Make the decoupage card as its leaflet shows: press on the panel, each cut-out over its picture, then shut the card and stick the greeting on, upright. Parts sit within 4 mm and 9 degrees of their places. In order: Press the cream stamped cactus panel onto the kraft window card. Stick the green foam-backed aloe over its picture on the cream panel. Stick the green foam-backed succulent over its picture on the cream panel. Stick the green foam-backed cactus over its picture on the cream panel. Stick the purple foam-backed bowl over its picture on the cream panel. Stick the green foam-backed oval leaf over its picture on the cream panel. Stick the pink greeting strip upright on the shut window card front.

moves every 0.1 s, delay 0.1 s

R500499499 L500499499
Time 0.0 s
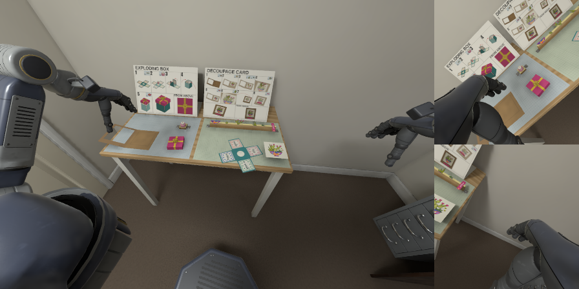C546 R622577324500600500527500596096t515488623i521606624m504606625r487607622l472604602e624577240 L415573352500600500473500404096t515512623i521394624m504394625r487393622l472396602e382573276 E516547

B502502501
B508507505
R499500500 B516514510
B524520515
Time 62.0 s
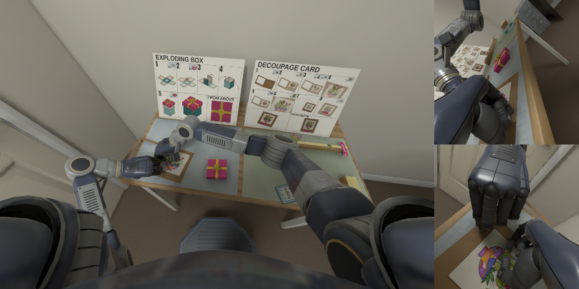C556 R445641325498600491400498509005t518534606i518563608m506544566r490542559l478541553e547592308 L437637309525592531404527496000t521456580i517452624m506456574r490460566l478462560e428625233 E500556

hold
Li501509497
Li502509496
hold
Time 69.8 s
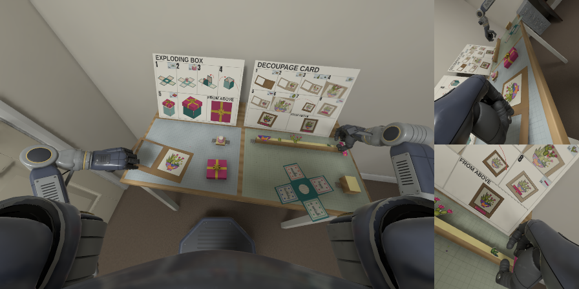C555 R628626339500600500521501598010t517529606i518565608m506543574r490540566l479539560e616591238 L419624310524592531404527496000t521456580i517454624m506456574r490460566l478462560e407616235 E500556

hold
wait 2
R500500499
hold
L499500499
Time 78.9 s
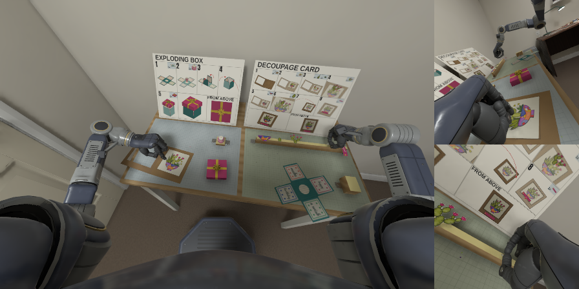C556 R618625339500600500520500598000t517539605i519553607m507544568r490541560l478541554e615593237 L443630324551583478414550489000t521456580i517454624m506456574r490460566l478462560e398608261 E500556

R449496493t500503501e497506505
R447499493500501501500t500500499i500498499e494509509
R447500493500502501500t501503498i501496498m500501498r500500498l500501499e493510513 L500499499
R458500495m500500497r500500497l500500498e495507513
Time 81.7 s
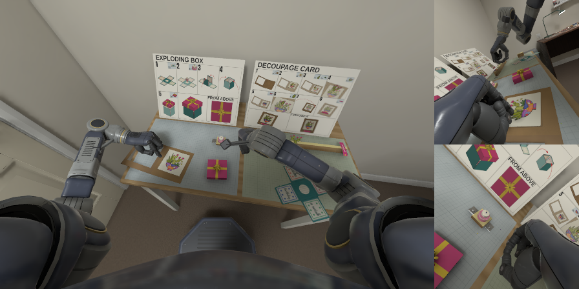C556 R522621329500600500490500599000t517540606i519552608m507543567r490541560l478540555e594602283 L437630326552582477415551489000t521456580i517454624m506456574r490460566l478462560e397605264 E500556

R459499496501493500500e471497526
R459499496500494500500e470496524
R459499495500494500500e469495523
R459499495500493501500e469494520
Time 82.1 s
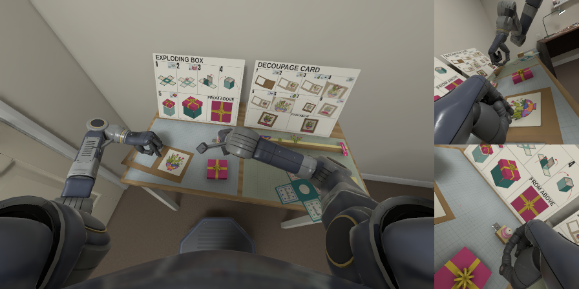C556 R503621328500600500480500598000t517540606i519552608m507543567r490541560l478540555e581600295 L437630326552582477415551489000t521456580i517454624m506456574r490460566l478462560e397605264 E500556

R460499496500493501500e469494517
R461499496501494501500e469493515
R462500496501494500500
R466502496500495500500
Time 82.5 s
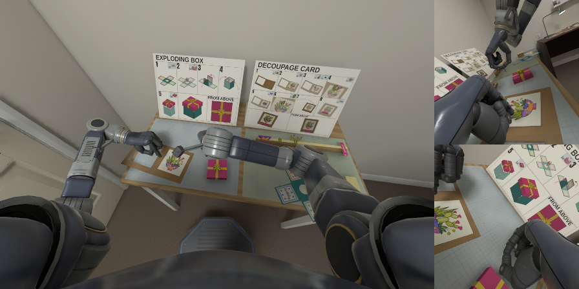C556 R485621326500600500470500595000t517540606i519552608m507543567r490541560l478540555e567597303 L437630326552582477415551489000t521456580i517454624m506456574r490460566l478462560e397605264 E500556

R471504497500495501500
R476506497500496501500
R480507497500497500500
R482509497500497500500
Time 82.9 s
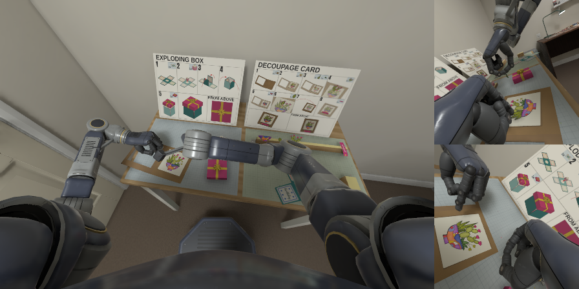C556 R471623325500600500463501593000t517540606i519552608m507543567r490541560l478540555e556596306 L437630326552582477415551489000t521456580i517454624m506456574r490460566l478462560e397605264 E500556

R483510498501497501500e490498502
R484510498501497501500
R485509498500497500500
R485509497500497500500
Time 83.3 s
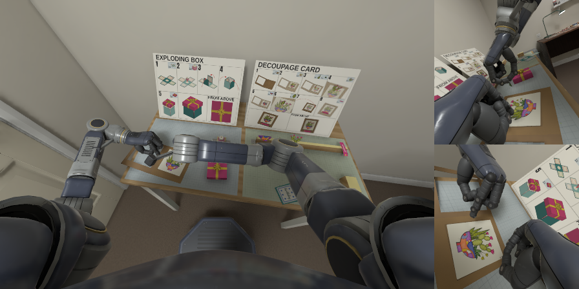C556 R462628324500600500459500591000t517540606i519552608m507543567r490541560l478540555e549595306 L437630326552582477415551489000t521456580i517454624m506456574r490460566l478462560e397605264 E500556

R485509498
R487508498500498501500
R490506498
R493504498500499500500
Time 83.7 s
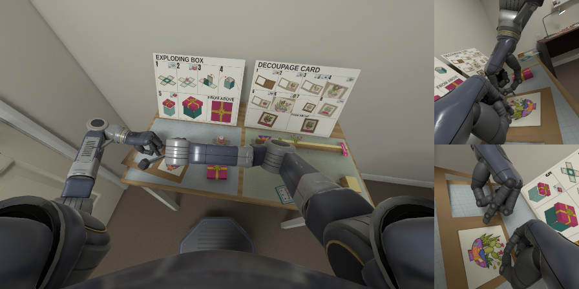C556 R456632324500600500456500590000t517540606i519552608m507543567r490541560l478540555e546595306 L437630326552582477415551489000t521456580i517454624m506456574r490460566l478462560e398605264 E500556

R496502499
R498500499
hold
hold
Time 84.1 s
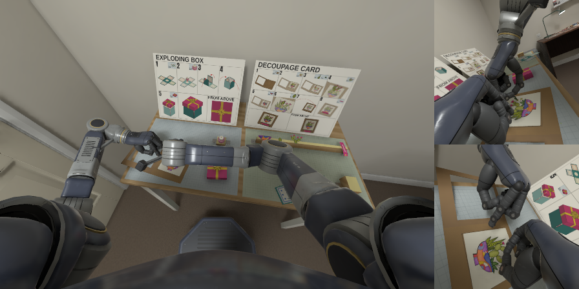C556 R454633324501600500455501589000t517540606i519552608m507543567r490541560l478540555e544595305 L437630326552582477415551489000t521456580i517454624m506456574r490460566l478462560e397605264 E500556

hold
hold
R502500499 L501499499
L502498499
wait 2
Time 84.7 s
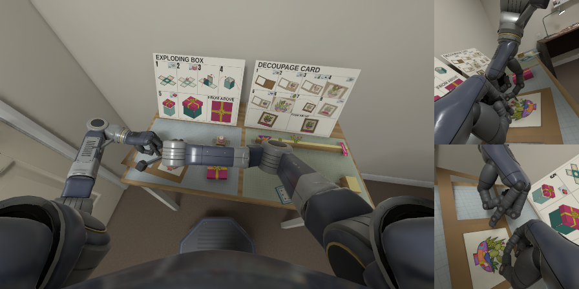C556 R454633324500600500455501589000t517540606i519552608m507543567r490541560l478540555e544596305 L438629326552582477415551489000t521456580i517454624m506456574r490460566l478462560e397605264 E500556

R501500499501498501500 L500500499
R501500499502496502500
R500500498503494502500 L499499500
R499501497504492503500 L498499500
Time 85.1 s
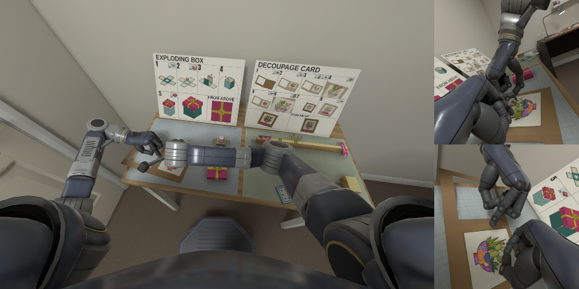C556 R454633324499600501451498587000t517540606i519552608m507543567r490541560l478540555e545596305 L437630326552582477415551489000t521456580i517454624m506456574r490460566l478462560e398605264 E500556

R499502498505490504500e515502499 L498499500
R499502498506487505500 L498499500
R499502498507486506500 L498499499
R499502497507486506500 L499500499
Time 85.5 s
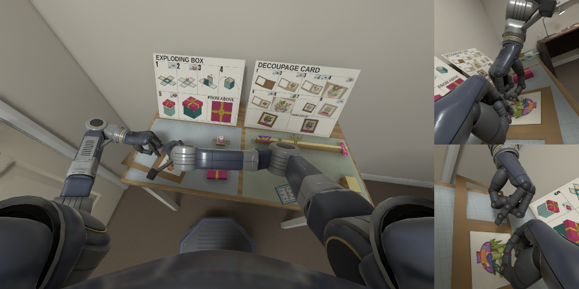C556 R453635323490599510436486575000t517540606i519552608m507543567r490541560l478540555e553598304 L436630327552582477415551489000t521456580i517454624m506456574r490460566l478462560e397605264 E500556

R499502497506488505500
R499502497504491504500
R500501498503494503500
R501500499502496502500
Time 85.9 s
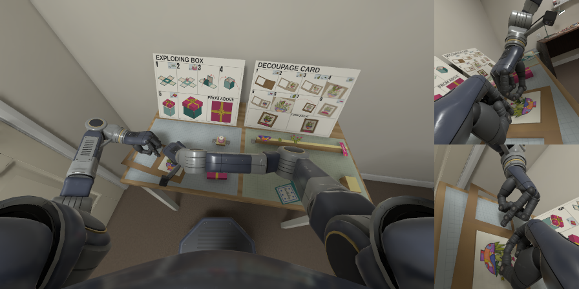C556 R452636323482597515427477564000t517540606i519552608m507543567r490541560l478540555e559600302 L436630327552582477415551489000t521456580i517454624m506456574r490460566l478462560e397605264 E500556

hold
hold
R501500498501500501500
R502500498503500503500
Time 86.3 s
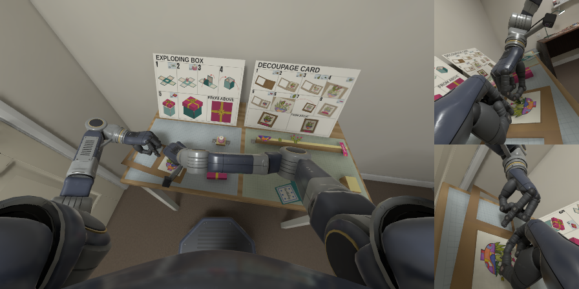C556 R452636323481597516426476562000t517540606i519552608m507543567r490541560l478540555e560600302 L436630327552582477415551489000t521456580i517454624m506456574r490460566l478462560e397605264 E500556

R504500497504500505500e509507492
R506500495506501507500e512511488
R506500495507501508500e514516482 L501499499
R506501494507501508500
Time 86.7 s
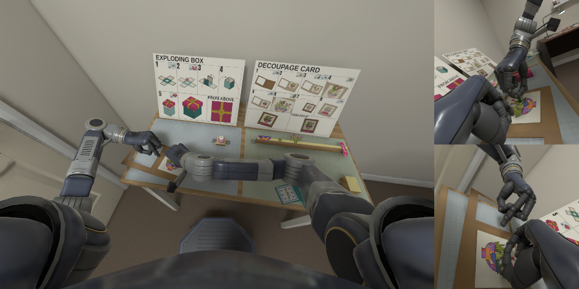C556 R453636321472593524429463560000t517540606i519552608m507543567r490541560l478540555e565605296 L436630327552582477415551489000t521456580i517454624m506456574r490460566l478462560e397605264 E500556

R506501494507501508500
R505501495506500507500
R504501496505500506500
R503501497504500504500
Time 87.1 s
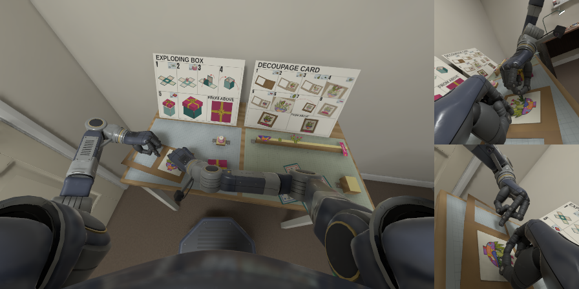C556 R455636320463588532434452557000t517540606i519552608m507543567r490541560l478540555e569611288 L435630327552582477415551489000t521456580i517454624m506456574r490460566l478462560e397605264 E500556

R502501498502500502500
hold
R501501499
hold
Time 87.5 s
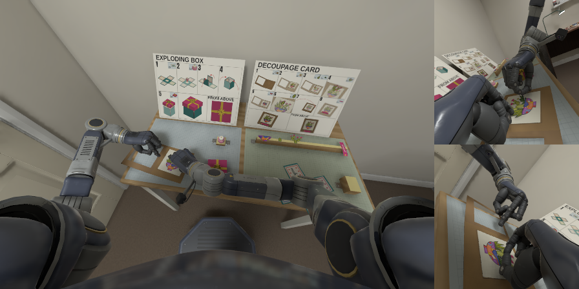C556 R455636320461586534435448556000t517540606i519552608m507543567r490541560l478540555e571614284 L435630327552582477415551489000t521456580i517454624m506456574r490460566l478462560e397605264 E500556

hold
R501500500
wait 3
Rt500501499i500500499m500500503r500500502l501500502
Rt500499500i500501500m500500505r500500503l501499503
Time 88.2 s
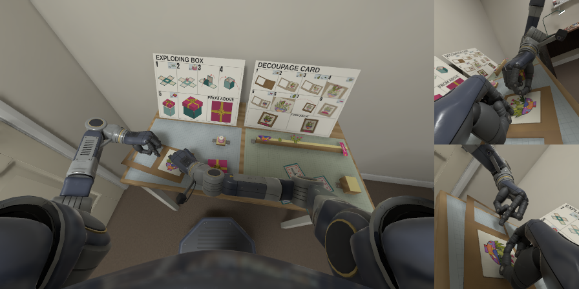C556 R455637320461586534435448556000t517540606i519552608m507543567r490541560l478540555e571614284 L436630327552582477415551489000t521456580i517454624m506456574r490460566l478462560e397605264 E500556

Rt500491500i499509500m500500506r500501503l501499504
Rt500491502i498510500m500500502r500500502
Rt500493501m499500502r500500502l500500502
Rt500497500
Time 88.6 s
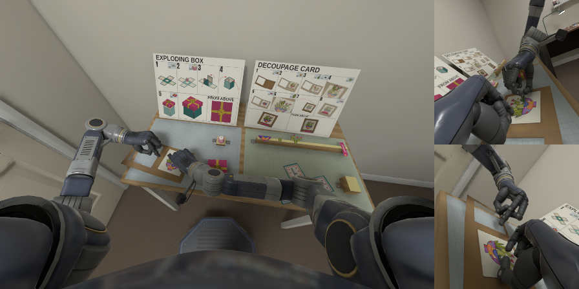C556 R455637320461586534435448556005t517532607i518562608m507543572r490541564l479539559e571614284 L436630327552582477415551489000t521456580i517454624m506456574r490460566l478462560e397605264 E500556

Rm500500502
Rr500499501
hold
R500500499r500499501
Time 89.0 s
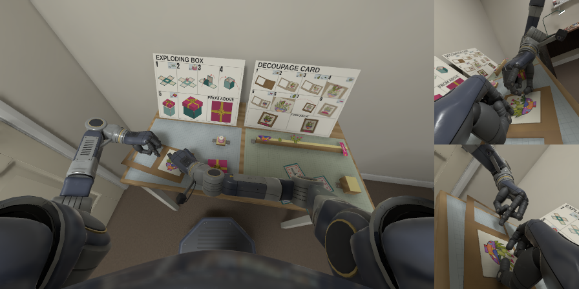C556 R455637320461586534435448556007t517531606i518563608m507543574r490541565l479539559e571614284 L436630327552582477415551489000t521456580i517454624m506456574r490460566l478462560e397605264 E500556

hold
hold
R501500499
hold
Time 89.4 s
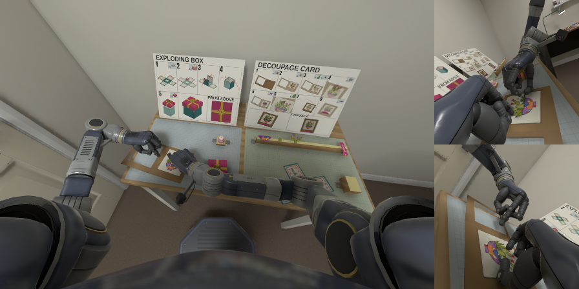C556 R455637320461586534435448556007t517531606i518563608m507543574r490540566l479539559e571614284 L436630327552582477415551489000t521456580i517454624m506456574r490460566l478462560e397605264 E500556

R501501500498500498500
R500501501494500494500
R500502501492500490500
R500503500491500489500
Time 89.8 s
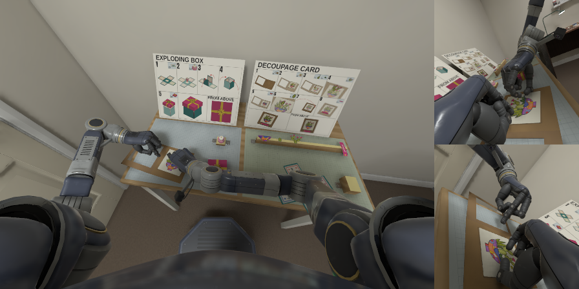C556 R455638320467590529432456559007t517531606i518563608m507543574r490540566l479539559e569612287 L435630327552582477415551489000t521456580i517454624m506456574r490460566l478462560e397605265 E500556

R500503499491500490500
R501503498492500491500
R501501498495500494500
R501500499498500497500
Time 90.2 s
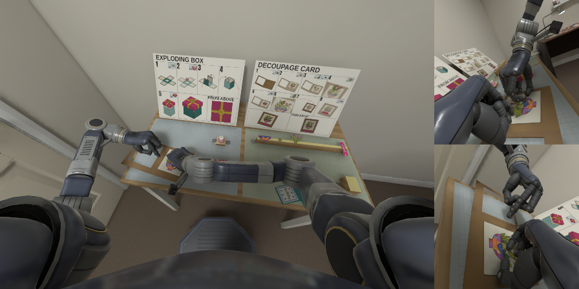C556 R455640319480597517427474563007t517531606i518563608m507543574r490540566l479539559e564605297 L436630327552582477415551489000t521456580i517454624m506456574r490460566l478462560e397605264 E500556

hold
hold
hold
hold
